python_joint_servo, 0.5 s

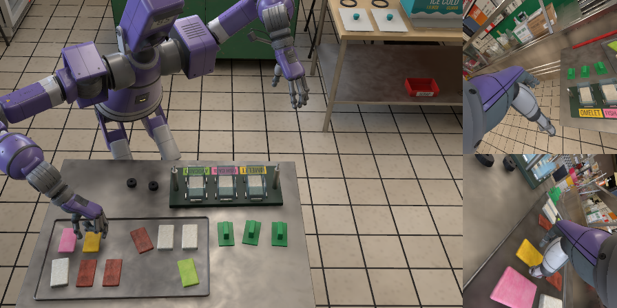R joints 102 87 -76 110 101 -43 -54, 502 -353 852, 33 -17 -93, 46 89 0, 34, tips 16 13 125, 15 81 125, 6 43 74, -10 40 66. L joints 20 123 39 105 107 -70 35, 500 294 1133, 0 0 -100, -100 0 0, 96, tips 15 12 123, 21 -106 124, 4 -106 125, -13 -107 122. Torso joints 316. Base. Camera 1419 -445 2019, -61 37 -70, 50 87 3
right.servo_j([1.783, 1.524, -1.323, 1.918, 1.755, -0.751, -0.946])
right.gripper.move(0.034)
right.move_thumb(0.016, 0.013, 0.125)
right.move_index(0.015, 0.081, 0.125)
right.move_middle(0.006, 0.043, 0.074)
right.move_ring(-0.010, 0.040, 0.066)
left.servo_j([0.353, 2.145, 0.680, 1.827, 1.859, -1.220, 0.617])
left.gripper.move(0.096)
left.move_thumb(0.015, 0.012, 0.123)
left.move_index(0.021, -0.106, 0.124)
left.move_middle(0.004, -0.106, 0.125)
left.move_ring(-0.013, -0.107, 0.122)
torso.move(0.316)
base.move(0.000, 0.000, 0.000)

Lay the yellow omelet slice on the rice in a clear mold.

right.servo_j([1.756, 1.517, -1.337, 1.911, 1.746, -0.713, -0.957])
right.gripper.move(0.013)
right.move_thumb(0.016, 0.019, 0.125)
right.move_index(0.015, 0.072, 0.125)
right.move_middle(0.006, 0.043, 0.073)
right.move_ring(-0.010, 0.040, 0.065)
left.servo_j([0.352, 2.146, 0.680, 1.826, 1.859, -1.220, 0.617])
